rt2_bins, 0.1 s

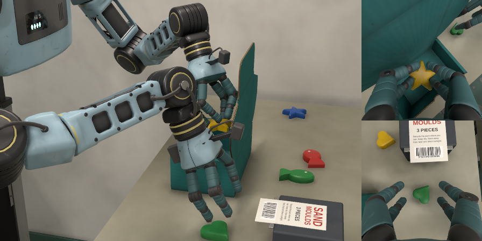R 516 -137 854, 42 -1 -91, -2 -100 0, 66, tips 19 -42 131, 19 41 131, -19 41 131, -19 -41 131. L 457 98 913, 39 -30 -87, -62 -79 0, 10, tips 19 16 129, 19 -10 127, -19 -23 131, -19 22 131. Base. Camera 681 -950 1346, -26 89 -38, 96 28 -1

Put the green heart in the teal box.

0 128 128 128 128 128 128 97 128 128 128 128 128 128 128 128 128 128 128 128 129 123 127 128 128 125 233 128 128 128 128 128 128 128 128 128 128 128 128 128 128 128
